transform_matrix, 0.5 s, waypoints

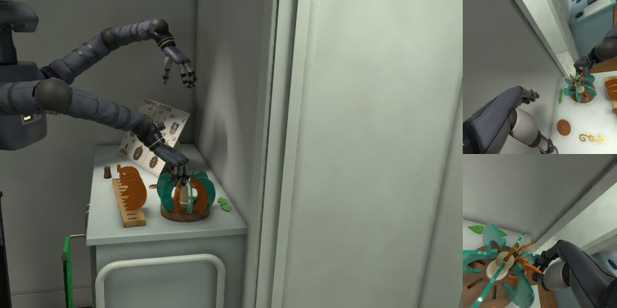R 664 -85 1081, 9 1 -100, 98 -17 9, 2, tips 15 37 125, 24 54 126, 6 55 125, -10 43 56, -22 41 51. L 579 220 1362, 1 0 -100, -87 50 -1, 96, tips 15 12 123, 21 -106 124, 4 -106 125, -13 -107 122, -28 -104 102. Base. Camera 961 -1422 1592, -9 95 -28, 99 11 5
right matrix: 0.173 0.981 0.092 0.664 0.985 -0.174 0.006 -0.085 0.022 0.090 -0.996 1.081; gripper: 0.002; thumb: 0.015 0.037 0.125; index: 0.024 0.054 0.126; middle: 0.006 0.055 0.125; ring: -0.010 0.043 0.056; little: -0.022 0.041 0.051
left matrix: -0.500 -0.866 0.007 0.579 -0.866 0.500 -0.001 0.220 -0.003 -0.006 -1.000 1.362; gripper: 0.096; thumb: 0.015 0.012 0.123; index: 0.021 -0.106 0.124; middle: 0.004 -0.106 0.125; ring: -0.013 -0.107 0.122; little: -0.028 -0.104 0.102
base: 0.000 0.000 0.000

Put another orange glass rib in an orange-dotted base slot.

right matrix: 0.174 0.980 0.094 0.662 0.984 -0.176 0.007 -0.086 0.023 0.091 -0.996 1.095; gripper: 0.013; thumb: 0.015 0.033 0.125; index: 0.024 0.061 0.126; middle: 0.006 0.060 0.126; ring: -0.010 0.042 0.058; little: -0.022 0.041 0.052
left matrix: -0.500 -0.866 0.007 0.579 -0.866 0.500 -0.001 0.221 -0.003 -0.006 -1.000 1.362
base: 0.000 0.000 -0.001
